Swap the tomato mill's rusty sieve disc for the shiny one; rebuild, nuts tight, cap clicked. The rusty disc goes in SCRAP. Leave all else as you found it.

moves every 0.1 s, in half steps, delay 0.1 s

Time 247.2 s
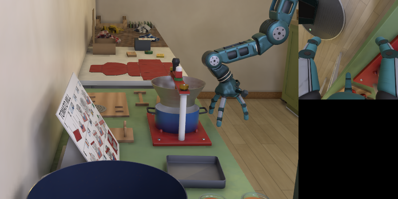C518 R581644647500600500400500493148t500416653i573542653m427542653e622560657

hold
R503496501498504505500t500506500i495497500m505497500
R507488501497510512500t500512500i490494500m510494500
R512478502494516522500t500511500i490494500m510494500
R516470502492522527500t500509500i491495500m509495500
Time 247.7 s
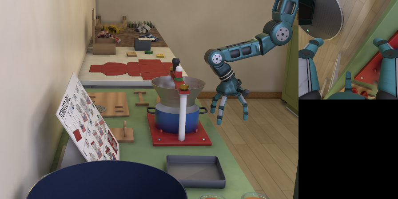C518 R581642647492600498400492499131t500426653i564537653m436537653e630561658

R518464501491526525500t500506500i491495500m509495500
R516460502490528522500t500505500i491495500m509495500
R511458500487530521500t500505500i491495500m509495500
R510454498486532519500t500507500i491495500m509495500
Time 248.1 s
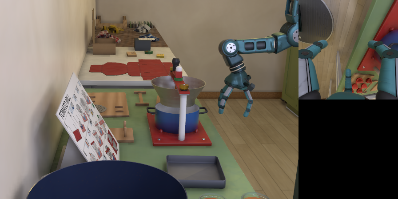C518 R584635647476597495404477517113t500433653i555532653m445532653e643562660

R508452499487532514500t500508500i491495500m510495500
R504452498486534513500t500508500i490494500m510494500
R499450498484534509500t500508500i490494500m510494500
R495448498483534507500t500508500i490494500m510494500
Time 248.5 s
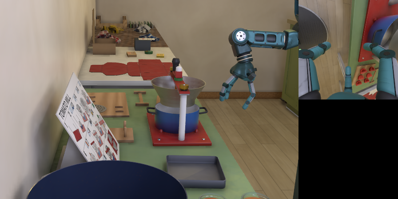C518 R585625647465593493414470542090t500442653i544526653m456525653e655561661

R490448498485534504500t500508500i490494500m510494500
R488448497484534503500t500508500i489494500m511494500
R482448495485536500500t500511500i489494500m511494500
R478448494484536498500t500512500i489493500m511493500
